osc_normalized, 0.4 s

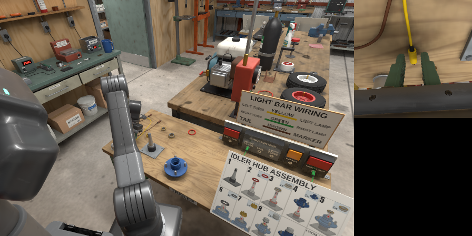R 561 271 27, -36 12 -92, -34 -94 1, 24. Base. Camera -212 -215 852, 77 19 -61, 21 -98 -4

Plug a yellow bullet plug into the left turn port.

[-0.024, 0.008, -0.060, 0.000, 0.000, 0.000, 0.57, 0.000, 0.000, 0.000]
